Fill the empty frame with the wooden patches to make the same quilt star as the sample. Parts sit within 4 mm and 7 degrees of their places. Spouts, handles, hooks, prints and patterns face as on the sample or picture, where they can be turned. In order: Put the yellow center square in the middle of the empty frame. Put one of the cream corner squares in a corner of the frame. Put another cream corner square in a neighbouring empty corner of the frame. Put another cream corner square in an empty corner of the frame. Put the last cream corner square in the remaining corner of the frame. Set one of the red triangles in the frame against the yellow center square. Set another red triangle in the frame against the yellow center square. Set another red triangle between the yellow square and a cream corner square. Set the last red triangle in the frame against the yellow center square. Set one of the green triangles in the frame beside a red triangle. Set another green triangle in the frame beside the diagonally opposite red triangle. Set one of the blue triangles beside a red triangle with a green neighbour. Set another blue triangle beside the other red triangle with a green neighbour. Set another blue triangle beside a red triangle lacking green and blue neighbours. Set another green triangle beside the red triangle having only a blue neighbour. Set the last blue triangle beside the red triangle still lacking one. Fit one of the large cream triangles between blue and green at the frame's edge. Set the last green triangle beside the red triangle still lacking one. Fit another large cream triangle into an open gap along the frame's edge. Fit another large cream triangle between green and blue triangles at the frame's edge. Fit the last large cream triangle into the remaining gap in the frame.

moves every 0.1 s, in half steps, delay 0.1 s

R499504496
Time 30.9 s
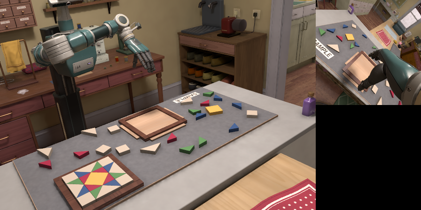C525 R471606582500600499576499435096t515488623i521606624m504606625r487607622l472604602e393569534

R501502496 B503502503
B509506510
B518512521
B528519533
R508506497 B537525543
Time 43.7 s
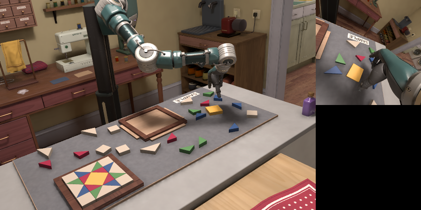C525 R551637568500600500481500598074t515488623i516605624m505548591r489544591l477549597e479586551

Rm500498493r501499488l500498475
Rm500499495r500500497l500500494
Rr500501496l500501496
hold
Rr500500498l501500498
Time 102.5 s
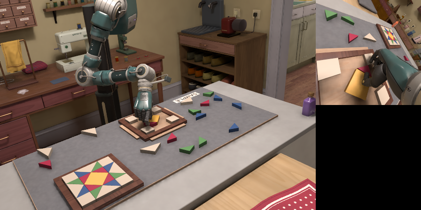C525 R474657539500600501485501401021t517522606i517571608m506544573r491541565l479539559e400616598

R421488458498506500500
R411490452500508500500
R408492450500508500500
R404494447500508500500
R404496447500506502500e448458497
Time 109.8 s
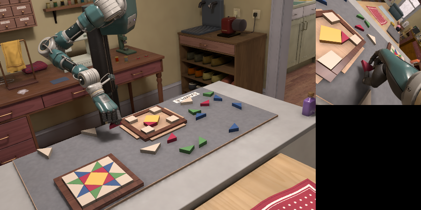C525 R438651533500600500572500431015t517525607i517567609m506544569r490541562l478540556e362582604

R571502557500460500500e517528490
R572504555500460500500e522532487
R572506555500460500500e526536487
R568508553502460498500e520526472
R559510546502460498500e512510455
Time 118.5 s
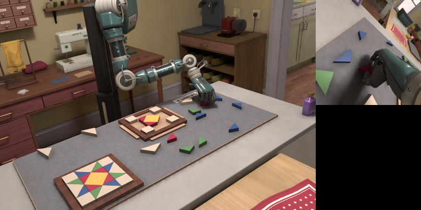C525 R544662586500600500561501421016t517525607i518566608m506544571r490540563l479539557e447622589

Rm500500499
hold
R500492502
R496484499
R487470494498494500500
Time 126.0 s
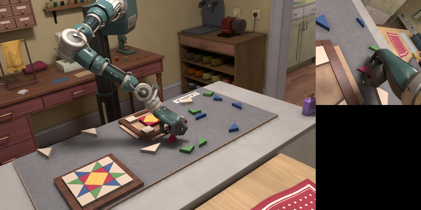C525 R499659511500600500594500466023t517521607i517573607m506544574r491541566l479539560e410561530

hold
R498506502
R498512502500498500500
R498514502
R500510502
hold
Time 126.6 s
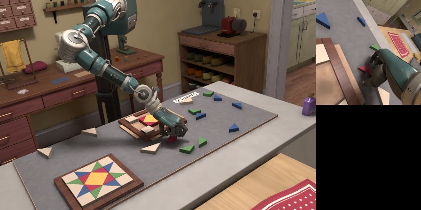C525 R499661511500600500594500467023t517521607i517573607m506544574r491541566l479539560e411563530

hold
hold
Rt500505500i500495500
hold
hold
Ri501495501
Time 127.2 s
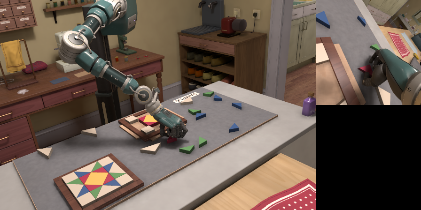C525 R499662511500600500594500467018t517524607i517570607m506544574r491541566l479539560e411564530

Rt500501500
Rt500499500i500499500
Rt500500499i500499498m500500498r499500499l500500499
Rm500500497r499500498l500500498
Rt500502499i500497499m500500497r500500497l500500497
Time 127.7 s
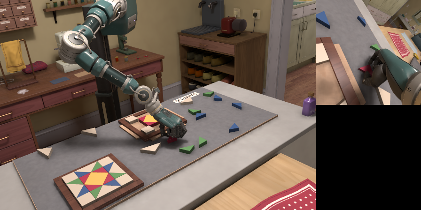C525 R499662511500600500594500467016t517524607i517567608m506544574r490541566l479539560e411564530

R498498504m500500497
Rr500500498l500500498
hold
Rm500500499
R498494504
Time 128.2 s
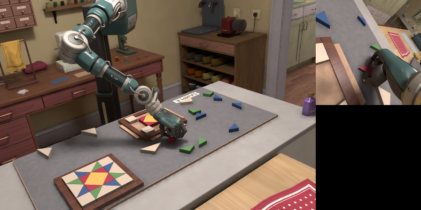C525 R499662511500600500594500467015t517525607i517567608m507544570r490540562l478540556e411564530

R498486504
R497476508500496500500
R492468517500488500500
R491468521500484500500
R491478523500482500500
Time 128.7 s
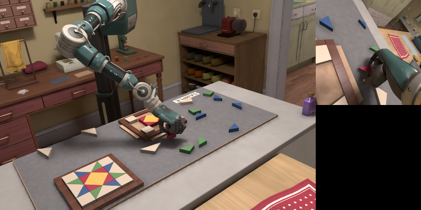C525 R498657512500600500596500472015t517525607i517567608m507544569r490540562l478540556e412557529

R491486521500484500500
R488488517500484500500
R490490519500484500500
R493492525500484500500
R493492525500482500500
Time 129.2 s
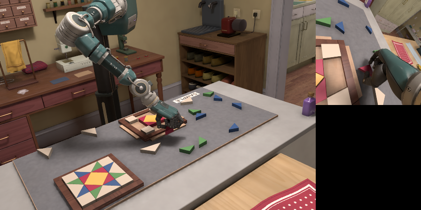C525 R496654516500600500599500485015t517525607i517567608m507544569r490540562l478540556e416546526

R491494523500482500500
R491494525500480500500
R488494533500474500500
R484490544500466500500e455538521
R484488550500462500500e442552529
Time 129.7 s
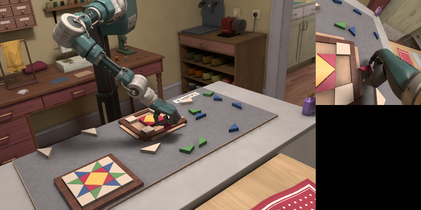C525 R494653522500600500600500505015t517525607i517567608m507544569r490540562l478540556e412547527

R484488550500462500500e448560532
R482492548500462500500e458558531
R484494546502462498500e466554530
R484496544502462498500e472546527
R485496542500462500500e481534520
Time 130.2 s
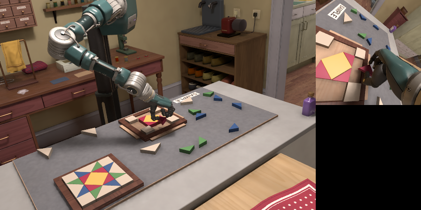C525 R489651534500600500592500538015t517525607i517567608m507544569r490540562l478540556e400559534

R483496542500462500500e491518511
R482496544500462500500
R482498544500462500500
R482500544500464502500
R485500542500464500500
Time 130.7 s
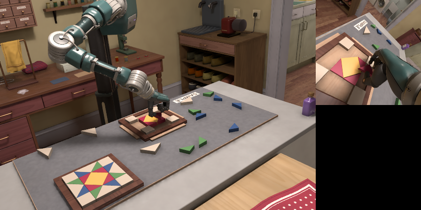C525 R485650544500600500574500567015t517525607i517567608m507544569r490540562l478540556e398564536

R485500542500462500500
R482500544500462500500
R482502544500464500500e515494490
R482504544500464500500
R482504544500462500500
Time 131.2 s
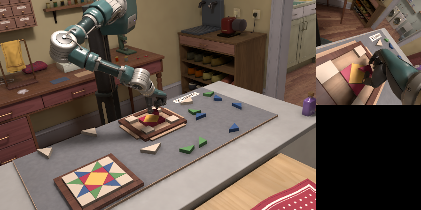C525 R481651555500600500549500587015t517525607i517567608m507544569r490540562l478540556e400563535

R485506542500462500500
R485510540500464500500
R490514531500470500500
R494516519500480502500
R497510510502490502500
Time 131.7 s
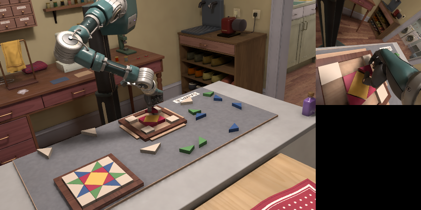C525 R477653564500600500520500598015t517525607i517567608m507544569r490540562l478540556e406564533

hold
hold
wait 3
R500502500
hold
hold
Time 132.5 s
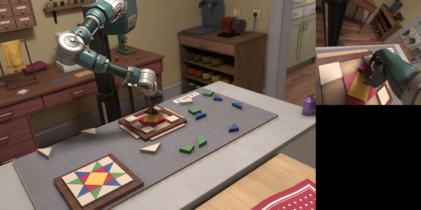C525 R477654564500600501518500598015t517525607i517567608m507544569r490540562l478540556e407566533

hold
R502504502
R502510502
R500516502
R500516502
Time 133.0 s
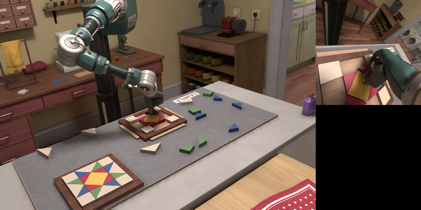C525 R477656564499600501518500598015t517525607i517567608m507544569r490540562l478540556e407567533

R502510500498500498500
R504506499
R504504499
R504502499
R504500499
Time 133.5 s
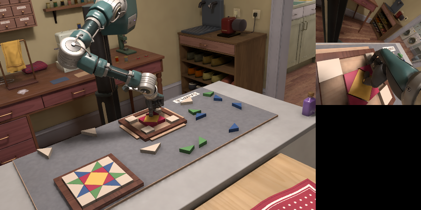C525 R478659563500600500518500598015t517525607i517567608m507544569r490540562l478540556e407570534

hold
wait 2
R498500504
hold
R498498502t500501500i500499500
Rt500499500i500501500
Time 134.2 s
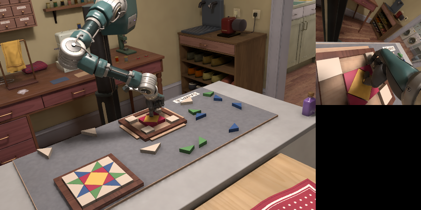C525 R478659563500600500518500598015t517525607i517567608m507544569r490540562l478540556e407570534

Rt500498500i500502500
Rt500497500i500503500
Rt500499500m500500502r500500502l500500501
Rm500500503l500500502
R499492504m500500504r500500502
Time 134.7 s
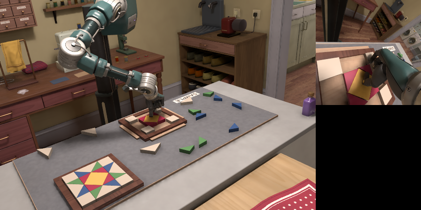C525 R478658563500600500518500598019t517523607i517570608m507544570r490540563l478540557e407570534

R503482504t500498500i500503500r500500502l500500502
R524476503500502500500r500500502
R550478504500504502500m500500501l501500501
R572484505500506502500r500500501
R582490504500506500500
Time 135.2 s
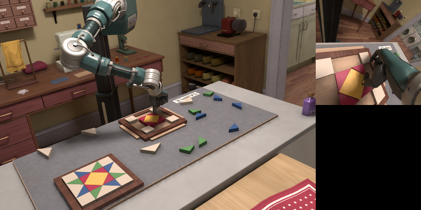C525 R484654563500600500519500598022t517521607i517573608m507544574r490540565l479539559e409571534

R586494505500506500500
R586496505500506500500
R586500507500506500500
R584502507500508498500
R584506507498508498500
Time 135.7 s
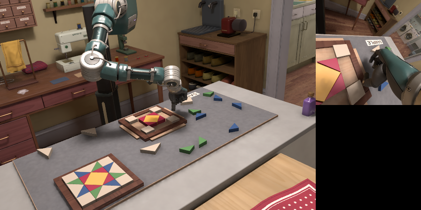C525 R507653565499600501525500597022t517521607i517573608m506544574r490540566l479539559e424586537

R580508506498506500500
R570514505500506500500
R556518503500506500500
R534518504498506498500
R514514504498504498500
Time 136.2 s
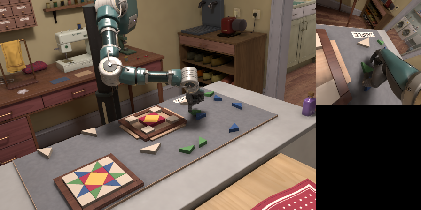C525 R525657565499600500530500595022t517521607i517573608m506544574r490540566l479539559e441595543

R502508502
R498504502
hold
hold
R500504502
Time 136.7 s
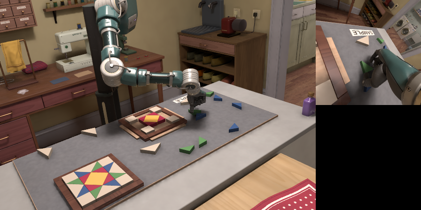C525 R526659565500600500532500595022t517521607i517573608m506544574r490540566l479539559e442596545

R498510502
R498514502
R498512502
R500506502
hold
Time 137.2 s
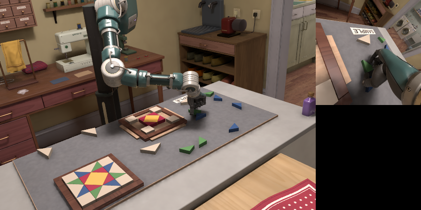C525 R526661565500600500532500595022t517521607i517573608m506544574r490540566l479539559e442597546

hold
Rt500503500i500496500
Rt500505500i500494500
hold
Ri501494500
Ri501494500
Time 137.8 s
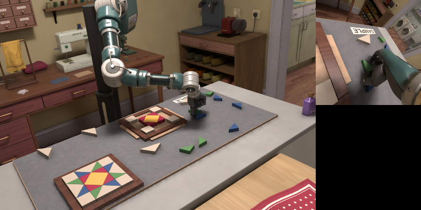C525 R526662565500600500532500595016t517525607i517568608m507544574r490540566l479539559e443597546

Rt500498499i500498499
Rt500500499m500500498r500500498l500500499
Rt500504498i500497498m500500497r500500497l500500498
Rm500500497l500500497
Rt500503499m500500497r500501498
